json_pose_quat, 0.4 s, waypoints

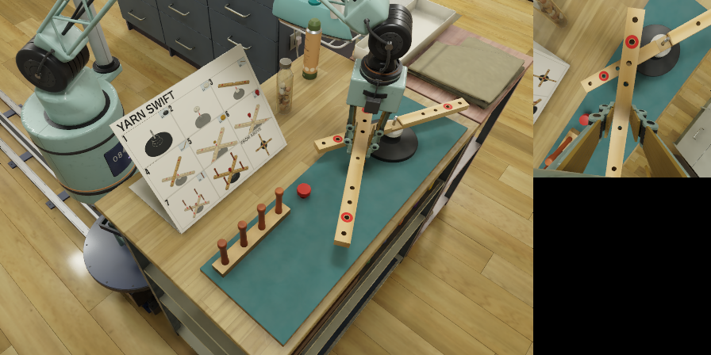R 879 137 169, 0 -1 -100, 99 14 -1, 35. Base. Camera 951 -652 995, -25 56 -79, 92 40 0
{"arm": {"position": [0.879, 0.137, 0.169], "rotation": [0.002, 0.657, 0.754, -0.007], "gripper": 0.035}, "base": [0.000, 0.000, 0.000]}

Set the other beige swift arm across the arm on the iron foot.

{"arm": {"position": [0.901, 0.279, 0.178], "rotation": [-0.001, 0.504, 0.864, 0.000], "gripper": 0.025}}
